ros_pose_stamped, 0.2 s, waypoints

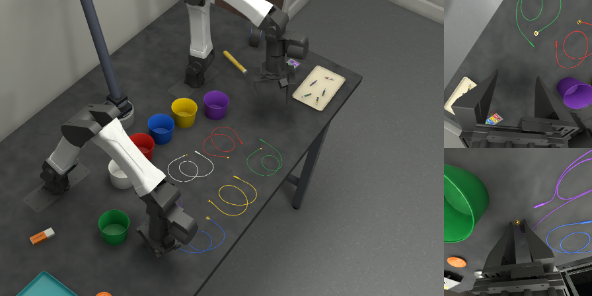R 374 -259 12, -3 1 -100, 25 97 0, 23. L 365 308 116, 22 -11 -97, -79 -60 -11, 75. Camera 981 -938 1457, -35 56 -76, 78 62 10
right_pose: {position: {x: 0.3739, y: -0.2593, z: 0.0121}, orientation: {x: -0.127, y: -0.992, z: -0.001, w: 0.016}}
right_gripper: {position: 0.0225}
left_pose: {position: {x: 0.3647, y: 0.3076, z: 0.1155}, orientation: {x: -0.887, y: 0.446, z: -0.123, w: 0.000}}
left_gripper: {position: 0.0750}

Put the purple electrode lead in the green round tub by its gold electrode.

right_pose: {position: {x: 0.3740, y: -0.2589, z: 0.0121}, orientation: {x: -0.127, y: -0.992, z: -0.002, w: 0.015}}
right_gripper: {position: 0.0199}
